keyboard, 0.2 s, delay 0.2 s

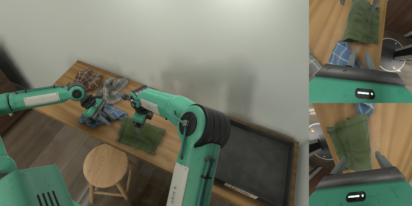R -50 856 516, -2 100 1, 36 0 93, 92. L -217 879 548, 60 77 -23, -37 1 -93, 27. Base. Camera 927, 0 80 60, 100 0 0

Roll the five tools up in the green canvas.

-
